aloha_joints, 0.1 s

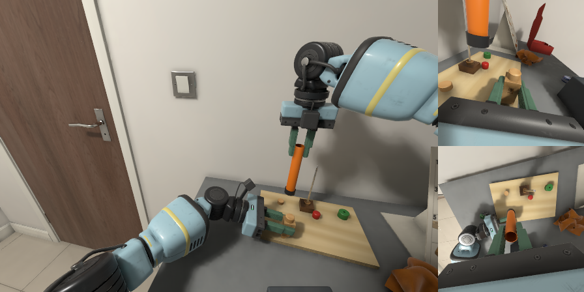R joints 141 22 -95 55 -76 103 -133, 636 -202 246, 1 0 -100, -22 -98 0, 23. L joints 94 -4 -66 43 133 -58 93, 575 -188 51, -19 -96 -20, -98 19 0, 28. Torso joints 355. Base. Camera 223 0 466, 90 0 -45, 0 -100 0
[1.642, -0.072, -1.157, 0.751, 2.317, -1.020, 1.616, 0.26, 2.469, 0.378, -1.655, 0.968, -1.327, 1.798, -2.318, 0.21, 0.355, 0.000, 0.000, 0.000]

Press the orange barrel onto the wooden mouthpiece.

[1.643, -0.073, -1.161, 0.748, 2.313, -1.021, 1.617, 0.00, 2.507, 0.466, -1.662, 1.187, -1.274, 1.790, -2.255, 0.00, 0.354, 0.000, 0.000, 0.000]
